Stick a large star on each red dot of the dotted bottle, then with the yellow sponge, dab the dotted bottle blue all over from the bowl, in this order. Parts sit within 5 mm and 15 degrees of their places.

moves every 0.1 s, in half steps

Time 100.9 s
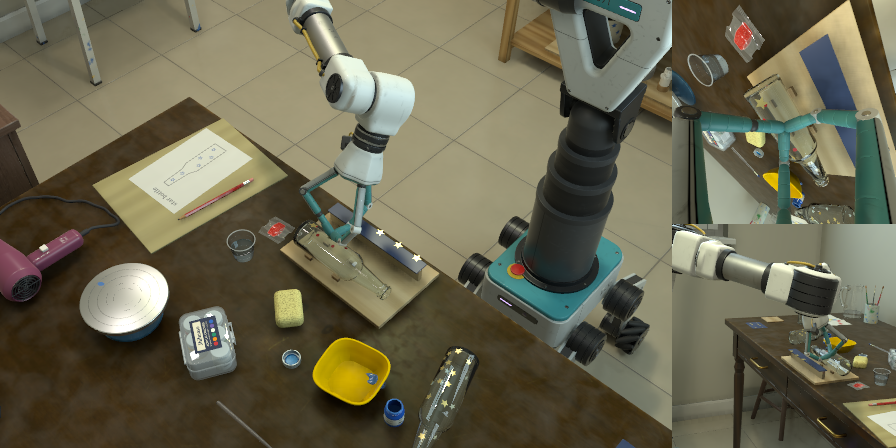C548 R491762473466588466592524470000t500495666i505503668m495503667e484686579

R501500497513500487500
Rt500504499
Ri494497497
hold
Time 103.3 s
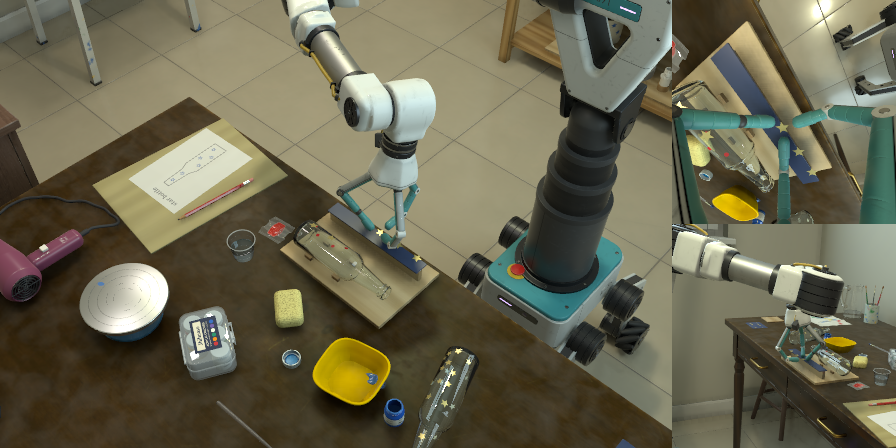C548 R514768481485598486596510473025t500481667i516509667m483510668e484689569

Rt500505500i496498500m504497500
Rm504497500
Rt500504501i496498500m504497500
Rt500504501i496497500m504498500
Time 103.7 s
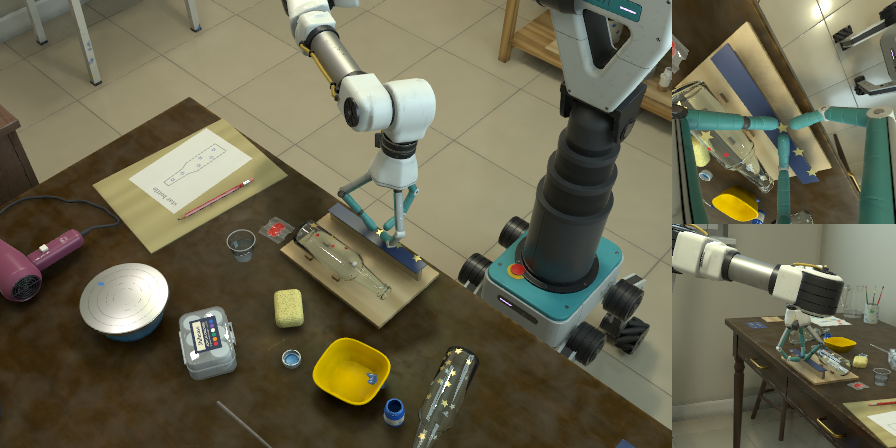C548 R514768481485598486596510473015t500485667i512507667m488506667e484689569

Rt500504501i496497500m504498500
Rt500504500i496497500m504498500
R502502499t500504501i499500500m501500500
Rt500504501i500501500
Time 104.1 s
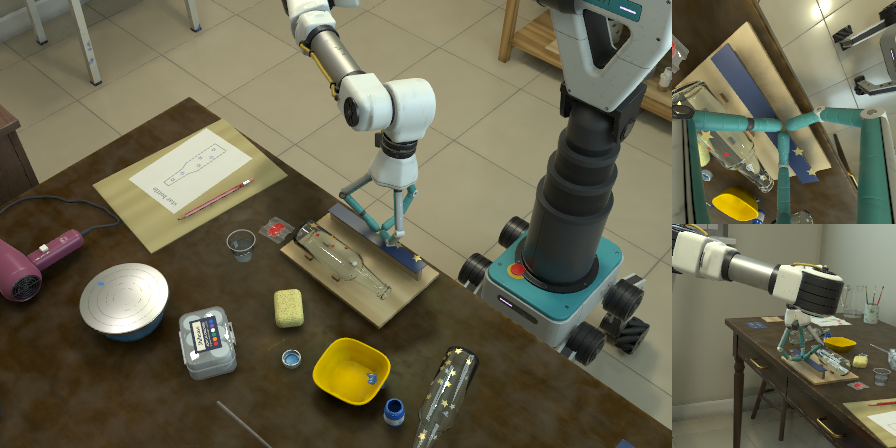C548 R515768481485598486596510473007t500491667i509504667m491505668e484689569

Rt500500501m500501500
Rt500500499i497498498m504498498
Rt500502498i495496497m506496496
Rm506497497
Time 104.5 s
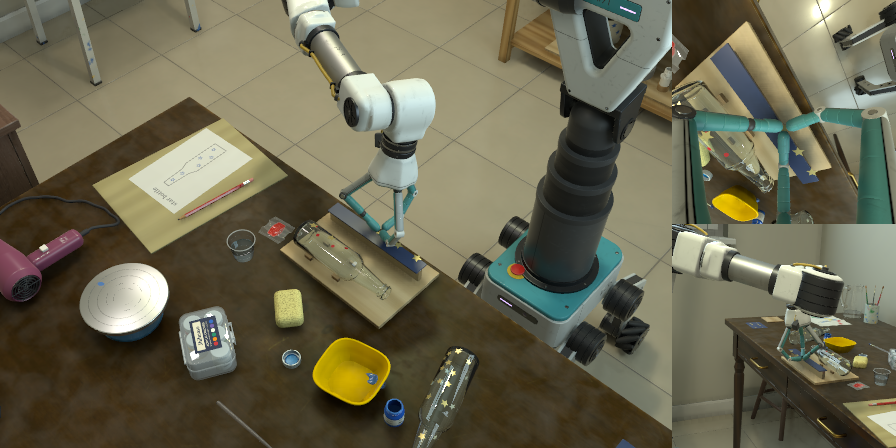C548 R514768481486598486596510473006t500491666i509505667m491505667e484689569

R502498499
R500494500
R500482500
R500468500
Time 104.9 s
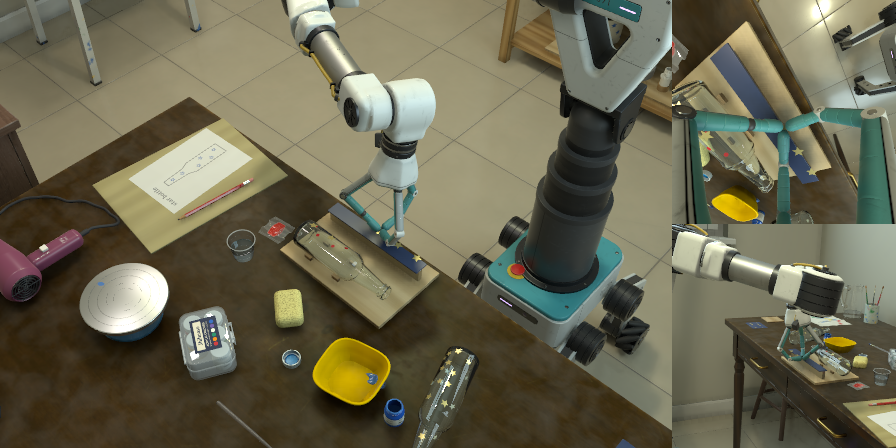C548 R514768481486598486596510473002t500492666i507504666m494503666e484689569

R497454495496500504500
R492450488491500509500t500501500i498499500m500500501
R477456476484500517500
R462464465478500522500t500502500
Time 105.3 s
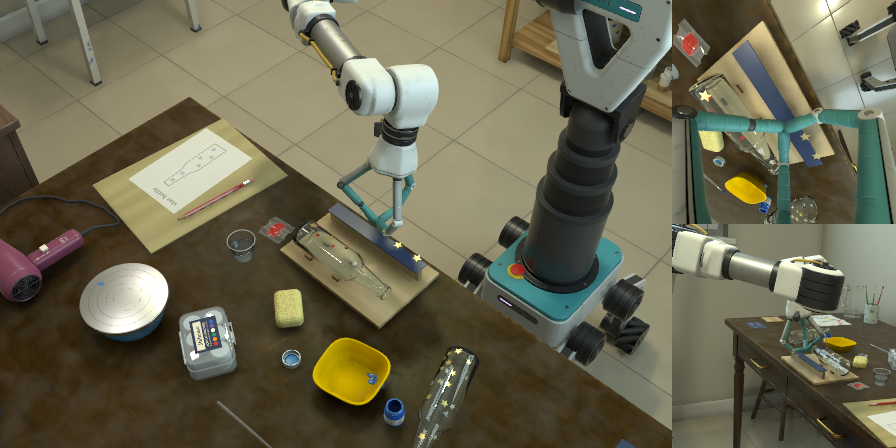C548 R512760479481596481595514473001t500492666i506504666m494503666e483686570

R454474456473500527500m502499499
R449480452470500530500i498498499e500496513
R451486451473500527500t500502499e499498512
R454490452478500522500m502499500e500500504
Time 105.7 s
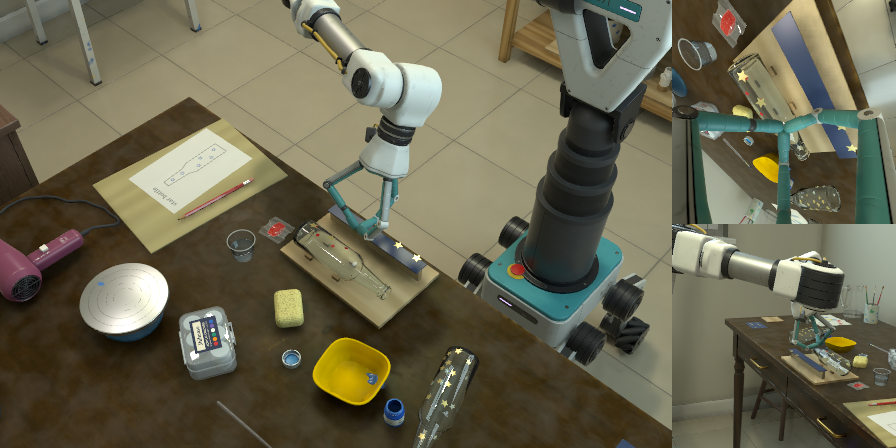C548 R502756470466588466592524470000t500493667i505504667m495503666e483685571

R462494461485500514500
R472498471
R486500485
hold
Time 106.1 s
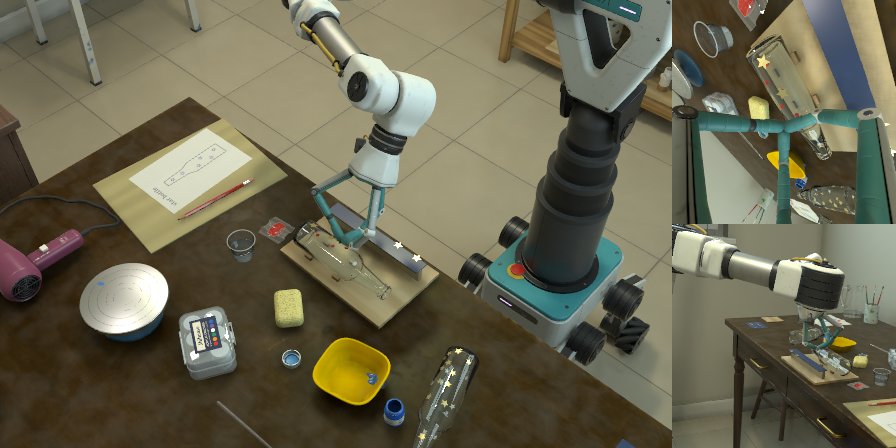C548 R496755464460583461590528468000t500493667i506504667m495503666e483685570

hold
hold
R516512514
R526524525
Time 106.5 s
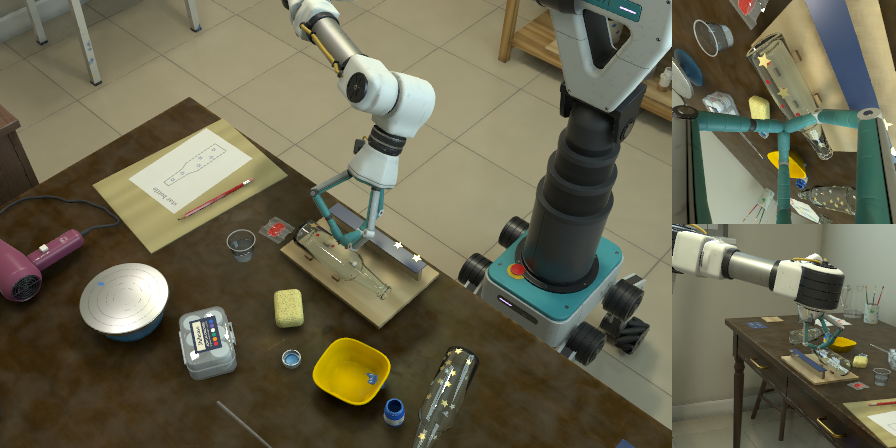C548 R496756464460583461590528468000t500493667i506504667m495503666e483686571

R522528522
R512524510
R502518499
R498516496502500499500
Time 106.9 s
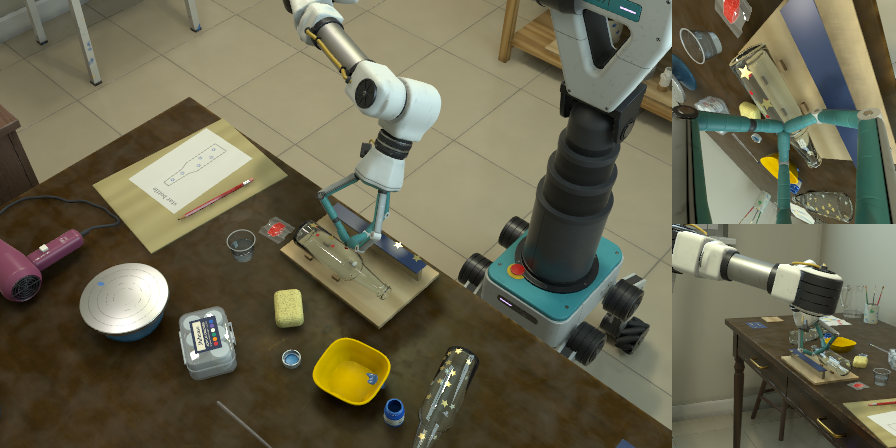C548 R498761467460583461590528468000t500493667i506504667m495503666e484688572

R498510496508500494500
R498504496513500487500
R500500496518500482500
R501498497518500482500t500502499i497498498m502499499e497488486
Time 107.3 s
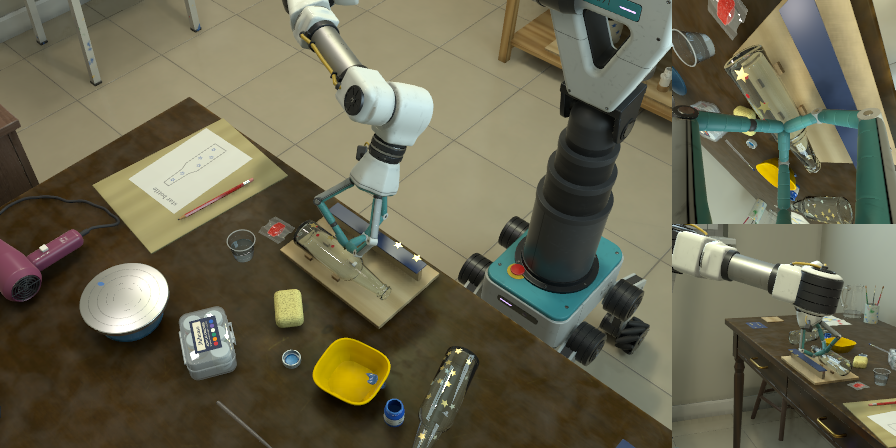C548 R498762467466588466592524469000t500493666i506504667m495503666e484688570

R501498497513500487500t500503499m503499499
Ri496497498m503498499
hold
hold
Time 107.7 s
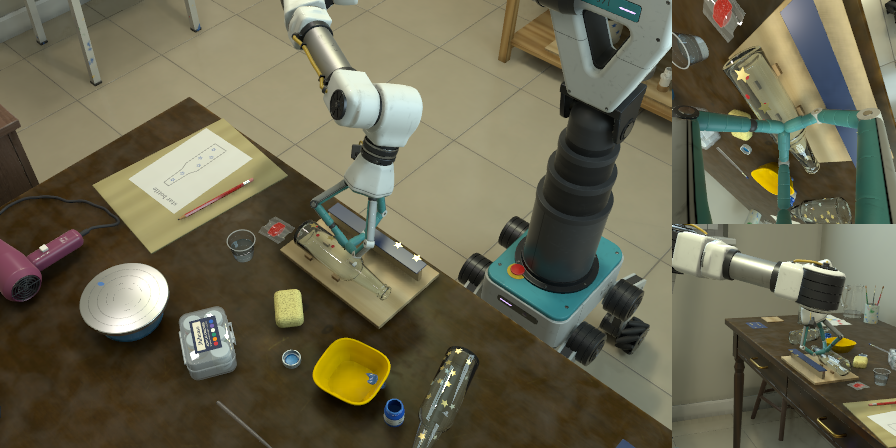C548 R498762467471591471593520471000t500494666i505503667m495503666e483687568

hold
Rt500501500i497498498m502499499
R504496500t500496500i503502499m496502500
Rt500490501i509505500m491506501
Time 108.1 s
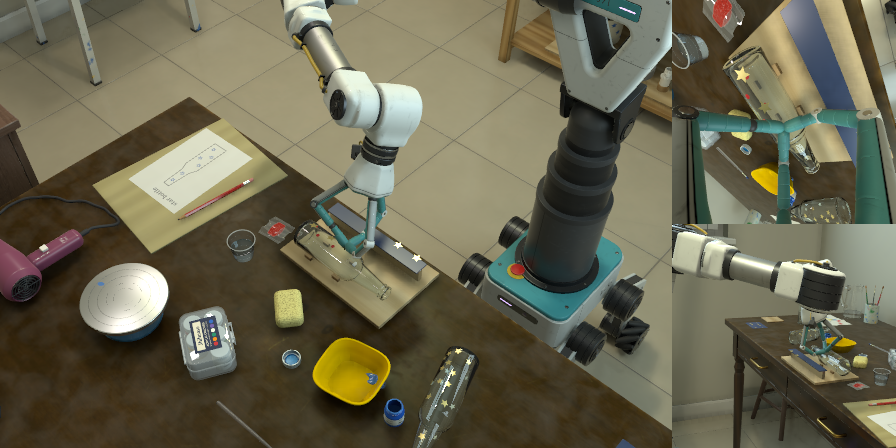C548 R498762467471591471593520471000t500493666i506503667m495503666e483687568

R504494500t500488502i511506501m489507502
R506488504i510506501m492505501
R508482507t500496501i504503501
R515480508504500498500i501501500
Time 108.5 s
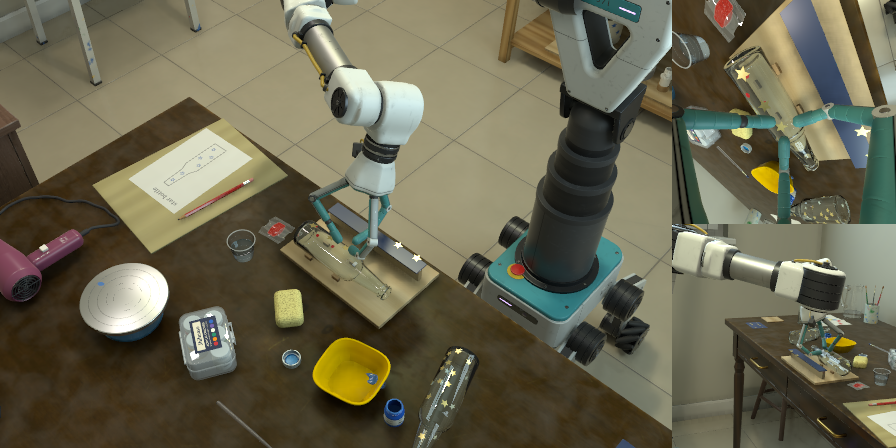C548 R499761467471591471593520471025t500481668i517510668m484509667e483686568

R527482509506500495500
R549486509513500487500
R571492512518500482500
R582502517520500481500
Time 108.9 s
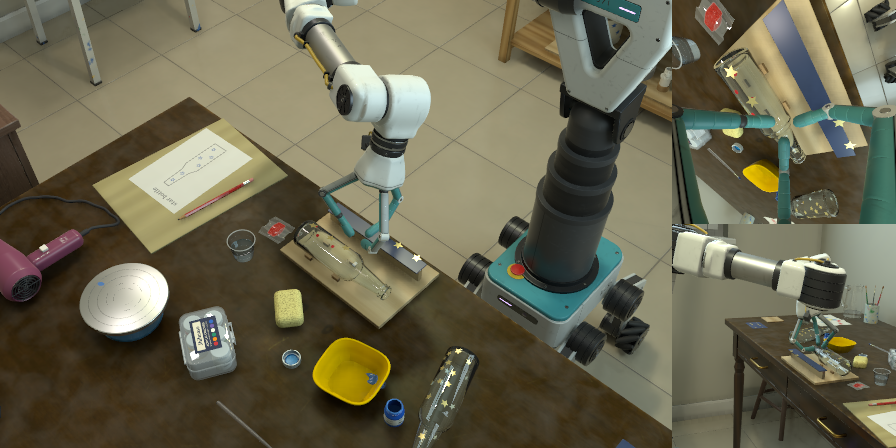C548 R506759469477595477595516472025t500481668i517510668m484510667e483686565

R585514518519500484500
R573528517513500489500e505516470
R558538513e504518482
R538536510503500496500
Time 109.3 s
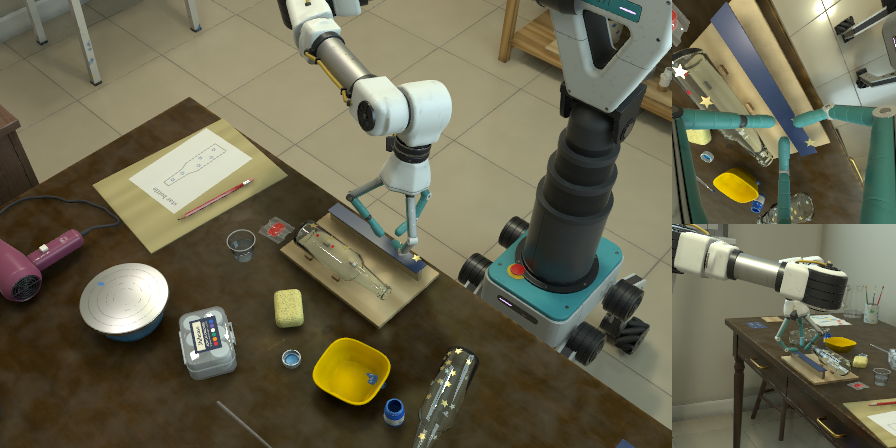C548 R519764472484598485596511473025t500481668i517510668m484510667e484688558

R523530506
R511520504
R505512502
hold
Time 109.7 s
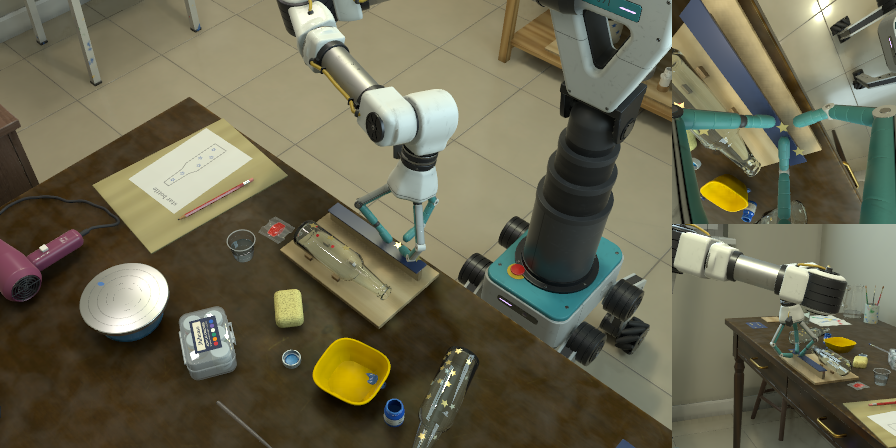C548 R522768473485598485596511473025t500481667i517510668m484510667e485690558

hold
Rt500503500i498498500m502499500
Rt500505500i496497500m504497500
Ri496497500
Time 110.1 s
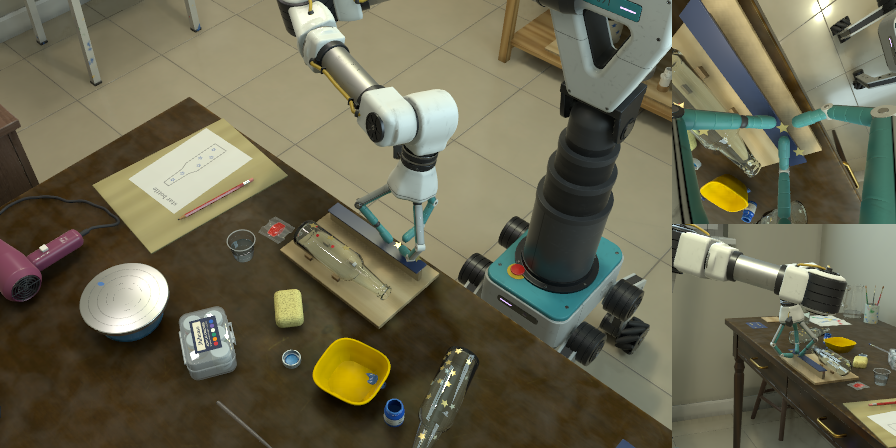C548 R522768473485598485596511473021t500483667i515508668m485508667e485691558

Rt500504501i495498500m504498500
Rt500504501i495498500m504498500
Rt500504501i495498500m504498500
Rt500504500i496497500m504498500
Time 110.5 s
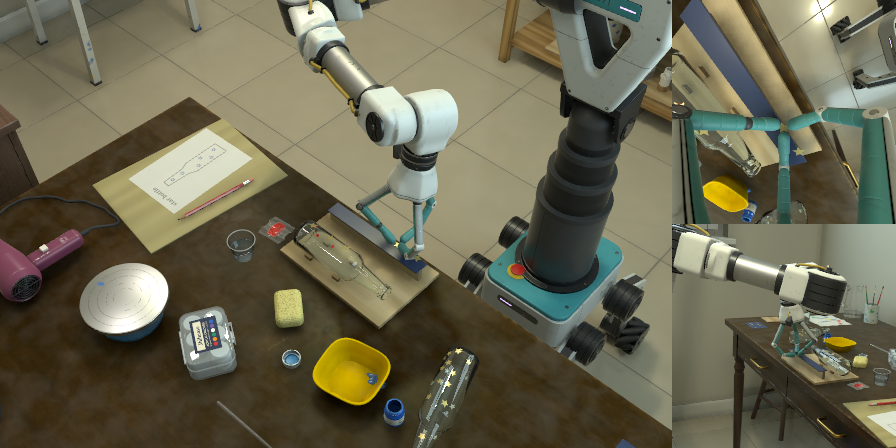C548 R522768473485598485596510473010t500488667i510506668m490506667e485690558

Rt500504501i500499500m501500500
Rt500504501i500500499m500500499
Rt500499501i499500500m501500500
Rt500501499i496498498m504498498
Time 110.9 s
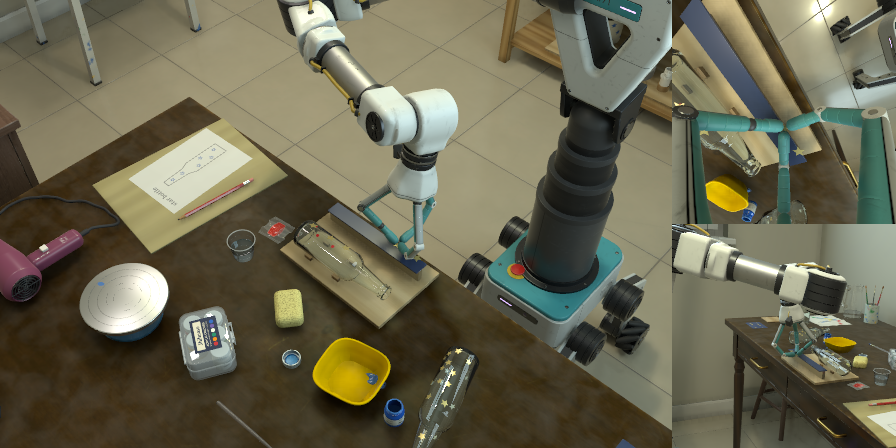C548 R522768473485598485596510473007t500492667i509505667m490506668e485690558

Rt500502498i494497497m507496497
hold
R502498499m505498498
R502494499
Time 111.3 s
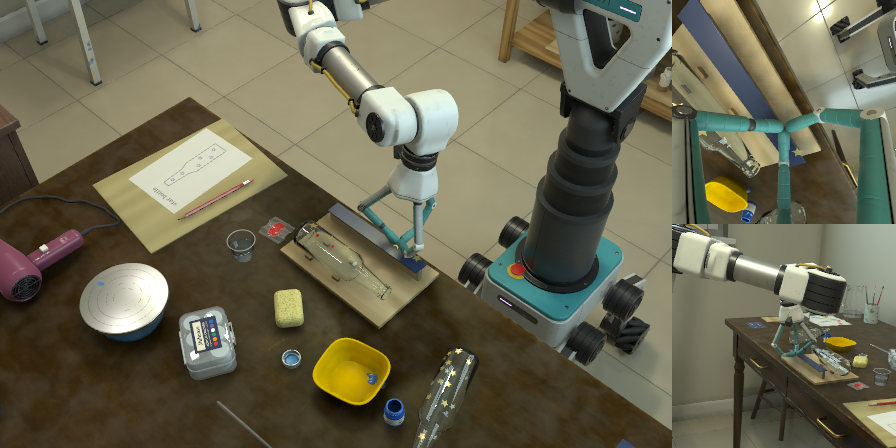C548 R522768473485598485596510473001t500492666i507505666m496502665e485691558

R502484499
R500472500
R492456497t500503499i496497498m501499499
R479452497502500499500t500502500i498498499m501500500
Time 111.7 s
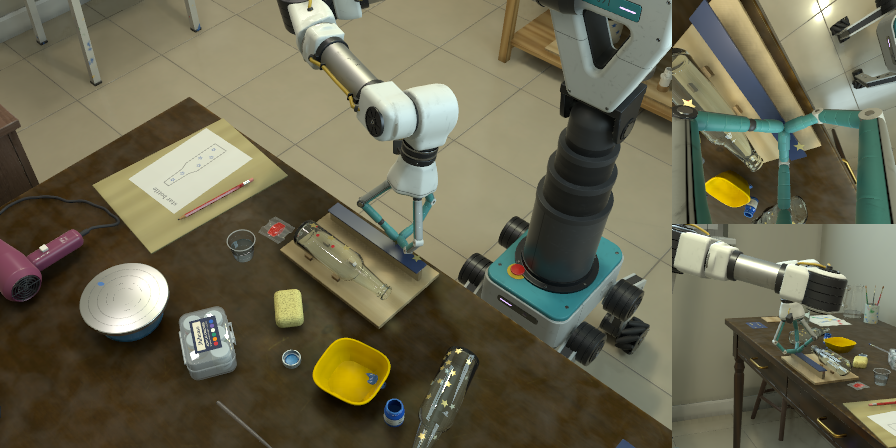C548 R522764473485598485596510473000t500493666i506504666m495503665e484689558

R451456491504500496500
R422464487508500494500i498498499
R400474483511500490500t500499501i501500501m500500502
R390480481511500490500i500499500m499500501
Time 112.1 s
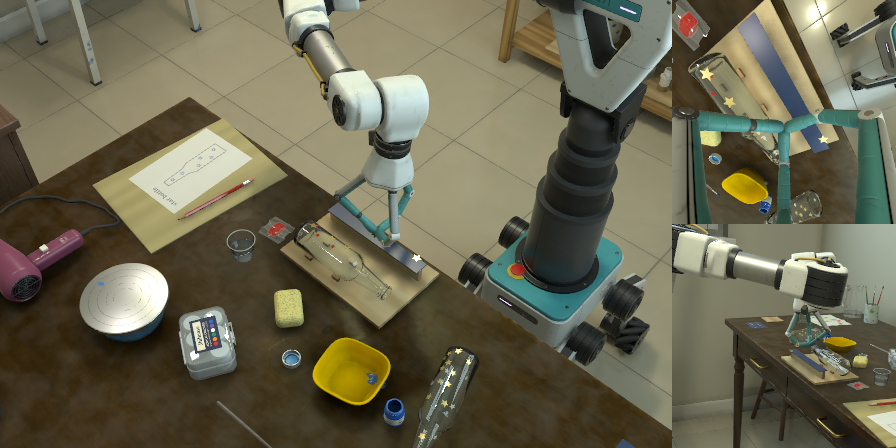C548 R510758472489599489596508473000t500493667i506504667m495503666e483686561

R395486478509500491500t500503498i497498498m503498499e498488505
R411490475506500495500i495497497e499488494
R438494475t500504498m504498498
R464498478i496498498m503498499
